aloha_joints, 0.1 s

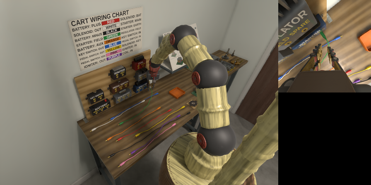R joints 36 36 30 72 1 29 9, 615 -424 1004, 17 -12 -98, -71 -71 -4, 20. Torso joints 401. Camera 45 434 1833, 47 -59 -65, -78 -63 1
[0.630, 0.634, 0.531, 1.259, 0.010, 0.498, 0.151, 0.15, 0.401]

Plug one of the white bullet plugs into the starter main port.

[0.588, 0.612, 0.536, 1.277, -0.074, 0.508, 0.509, 0.15, 0.401]
